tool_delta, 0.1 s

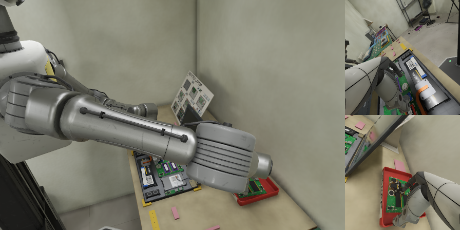R 248 679 578, 1 100 0, 27 0 96, 53, tips 11 2 134, 16 94 135, 6 47 80, -11 43 72. L -129 699 760, 0 100 0, -30 0 96, 36, tips 13 -15 128, 17 -87 129, 6 -47 81, -11 -43 71. Base. Camera 1602, -3 52 86, 100 6 0

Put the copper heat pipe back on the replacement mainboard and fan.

R512489503500502511494t501504500i500495500m500500500r500500500 L514511500500501501496t501497495i500504495m500500500r500501500 B500500500
